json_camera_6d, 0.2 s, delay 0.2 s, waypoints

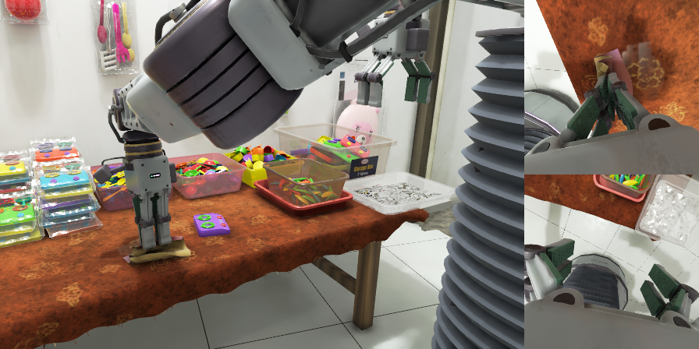R 243 -131 748, -1 96 30, 87 -14 48, 112. L -195 112 735, 7 98 19, -59 -11 80, 2. Camera 724, 1 -95 -30
{"right": {"position": [0.243, -0.131, 0.748], "rotation": [-0.499, -0.260, 0.826, 0.866, -0.141, 0.479], "gripper": 0.112}, "left": {"position": [-0.195, 0.112, 0.735], "rotation": [-0.807, 0.171, -0.566, -0.586, -0.111, 0.803], "gripper": 0.002}}

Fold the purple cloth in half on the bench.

{"right": {"position": [0.243, -0.131, 0.749], "rotation": [-0.499, -0.261, 0.826, 0.866, -0.140, 0.480], "gripper": 0.112}, "left": {"position": [-0.197, 0.123, 0.741], "rotation": [-0.808, 0.169, -0.565, -0.586, -0.115, 0.802], "gripper": 0.004}}
